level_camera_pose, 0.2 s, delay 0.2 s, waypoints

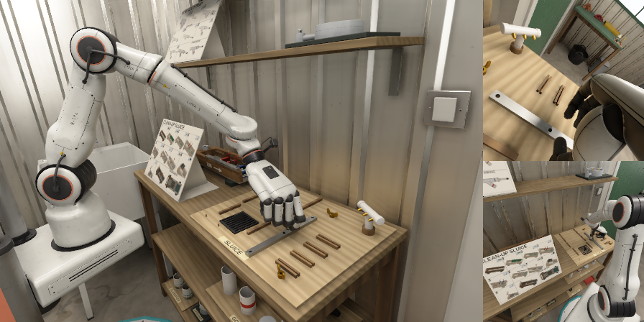R 80 434 669, -1 100 0, 59 1 -80, 22, tips 23 36 155, 24 97 157, 8 62 105, -14 58 93, -30 55 84. Base. Camera 483, -2 33 94, 100 7 0
R520608417499600500559501420022t500500500i500500500m500500500r500500500l500500500 B500500500

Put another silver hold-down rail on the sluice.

R521615418499600500560500420022t500499500 B500501500
